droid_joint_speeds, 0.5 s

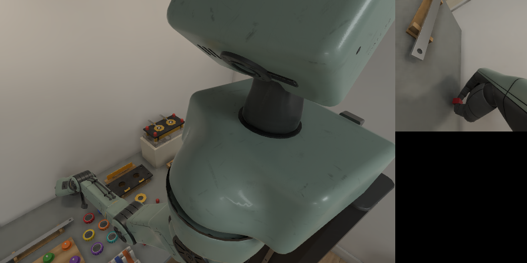R joints 71 35 48 12 -36 -65, 344 -717 30, -23 -51 -83, 91 -41 0, 0, tips 20 43 148, 21 71 150, 8 52 79, -13 49 71. Torso joints 754. Base. Camera 207 121 931, -44 -65 -62, -85 52 5

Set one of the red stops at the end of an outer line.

[-0.14, -0.05, 0.07, -0.84, -0.04, 1.12, 1.00, 0.000, 0.000, 0.000, 0.000, 0.000, 0.000, 0.000, 0.002, -0.002, 0.000, 0.002, -0.003, 0.000, 0.000, 0.000, 0.000]
